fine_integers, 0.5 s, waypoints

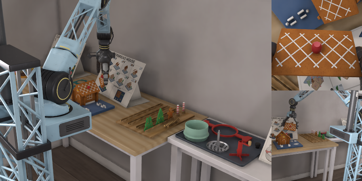R 639 488 196, 3 9 -100, 47 88 9, 134, tips 0 -80 176, 30 94 176, 0 77 179, -30 96 176. Camera -540 -1314 908, 58 73 -35, 79 -62 1
63886,48788,19586,7556,30349,1479,13404,0,-8025,17612,3034,9417,17590,0,7709,17891,-3035,9554,17619

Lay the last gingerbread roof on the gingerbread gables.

58638,56781,22271,16455,27967,2610,11942,0,-6505,17977,3034,9425,17583,0,5160,18184,-3034,9523,17633
